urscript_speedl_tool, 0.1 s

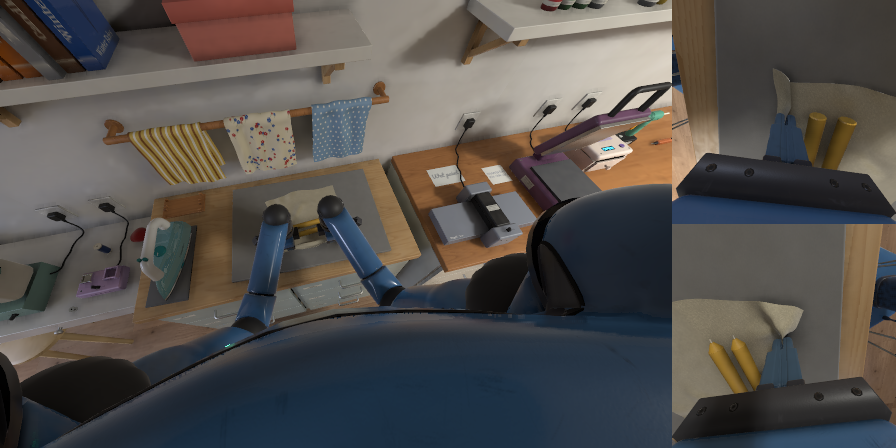R -18 769 357, -1 100 3, 23 3 -97, 2. L -172 786 331, 0 100 0, -23 0 97, 2. Base. Camera 1663, 0 88 48, 100 0 0

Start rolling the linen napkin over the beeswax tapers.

speedl(in_tool([-0.003, -0.025, -0.037, -0.08, -0.02, 0.00]), a=5) # right
rq_move(247) # right
speedl(in_tool([0.002, 0.012, -0.030, 0.00, 0.00, 0.00]), a=5) # left
rq_move(247) # left
set_base([0.000, 0.000, 0.00])
